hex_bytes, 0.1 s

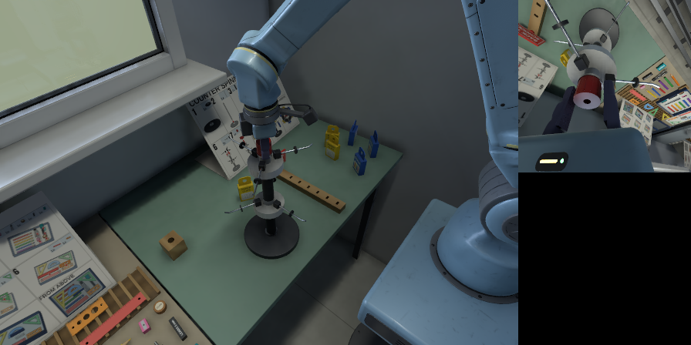R -20 406 490, 0 100 0, 16 0 -99, 41. Base. Camera 738, -6 69 72, 100 8 0

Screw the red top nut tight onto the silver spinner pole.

8357F48047F87FC5626DE800800800
